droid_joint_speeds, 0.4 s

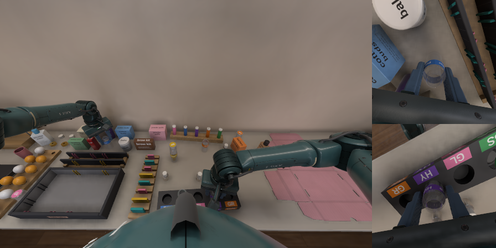R joints 71 38 -101 128 -116 82 -75, 291 -107 901, 0 0 -100, 20 98 0, 42. L joints 89 44 -120 54 -72 65 -126, 557 428 898, 0 1 -100, -75 66 1, 34. Torso joints 469. Base. Head 0 41. Camera 113 0 1405, 75 0 -66, 0 -100 0

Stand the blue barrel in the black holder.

[0.32, 0.02, 0.24, 0.20, 0.43, 0.24, 0.01, 0.62, 0.35, 0.14, 0.02, 0.24, -0.06, 0.29, 0.10, 0.71, 0.002, 0.000, 0.000, 0.000, 0.00, 0.00]
